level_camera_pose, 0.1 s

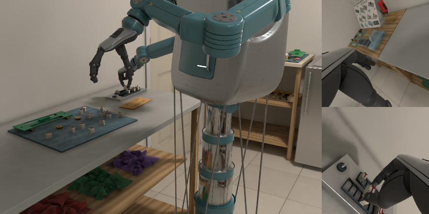R -188 489 1902, -1 97 23, -85 -13 51, 6, tips 15 31 124, 16 60 125, 6 45 62. L -140 237 1043, 0 100 0, 84 0 54, 96, tips 15 12 123, 21 -106 124, 4 -106 125. Base. Camera 1406, 0 31 95, 100 0 0
R453622726499597523415487551006t500500500i500500500m500500500 L465559511500600500584500554096t500500500i500500500m500500500 B500500500

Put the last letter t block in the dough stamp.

R453626726498597524415486550000t501513496i502487496m500499501
